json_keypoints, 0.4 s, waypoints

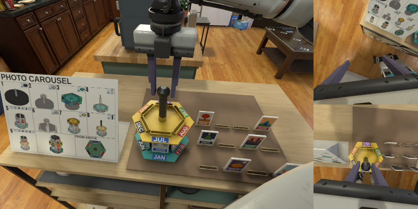R 442 -203 1073, 0 0 -100, -61 -80 0, 44. L 402 362 1175, 0 0 -100, 0 -100 0, 128. Base. Head -26 44. Camera 144 -36 1349, 65 -32 -69, -44 -90 0
{"right": {"points": [442.0, -202.4, 1192.6, 461.6, -177.2, 1072.6, 422.8, -228.0, 1072.6]}, "left": {"points": [402.5, 362.5, 1295.0, 402.5, 288.5, 1175.0, 402.5, 436.5, 1175.0]}, "base": [0.0, 0.0, 0.000], "head": [-0.454, 0.767]}

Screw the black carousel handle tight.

{"right": {"points": [442.3, -203.2, 1192.7, 445.4, -180.3, 1072.8, 439.4, -225.8, 1072.7]}, "left": {"points": [402.6, 362.4, 1295.4, 402.6, 288.4, 1175.4, 402.6, 436.4, 1175.4]}, "base": [-0.2, 0.0, 0.000]}
